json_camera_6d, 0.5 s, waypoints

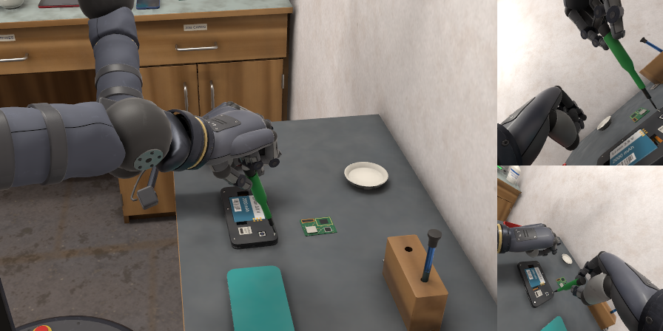R 5 12 831, 32 63 71, 63 -70 33, 2, tips 17 35 124, 17 59 125, 6 45 63, -10 43 56, -22 42 50. L 36 -20 985, 85 30 43, -50 68 53, 0, tips 21 -44 80, 18 -48 125, 6 -43 74, -10 -40 67, -22 -39 60. Base. Camera 1489, -1 -83 -56
{"right": {"position": [0.005, 0.012, 0.831], "rotation": [-0.708, -0.336, 0.622, 0.628, -0.703, 0.334], "gripper": 0.002, "thumb": [0.017, 0.035, 0.124], "index": [0.017, 0.059, 0.125], "middle": [0.006, 0.045, 0.063], "ring": [-0.010, 0.043, 0.056], "little": [-0.022, 0.042, 0.050]}, "left": {"position": [0.036, -0.020, 0.985], "rotation": [0.132, 0.667, -0.733, -0.503, 0.682, 0.531], "gripper": 0.000, "thumb": [0.021, -0.044, 0.080], "index": [0.018, -0.048, 0.125], "middle": [0.006, -0.043, 0.074], "ring": [-0.010, -0.040, 0.067], "little": [-0.022, -0.039, 0.060]}, "base": [0.000, 0.000, 0.000]}

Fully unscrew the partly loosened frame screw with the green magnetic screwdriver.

{"right": {"position": [0.004, 0.014, 0.832], "rotation": [-0.708, -0.337, 0.621, 0.628, -0.703, 0.334], "gripper": 0.000, "thumb": [0.020, 0.057, 0.115], "index": [0.020, 0.036, 0.115], "middle": [0.006, 0.045, 0.063], "ring": [-0.011, 0.042, 0.056], "little": [-0.022, 0.042, 0.050]}, "left": {"position": [0.036, -0.020, 0.985], "rotation": [0.132, 0.667, -0.733, -0.503, 0.682, 0.531], "gripper": 0.000, "thumb": [0.021, -0.044, 0.080], "index": [0.017, -0.048, 0.124], "middle": [0.006, -0.043, 0.075], "ring": [-0.010, -0.040, 0.067], "little": [-0.022, -0.039, 0.060]}, "base": [0.000, 0.000, 0.000]}
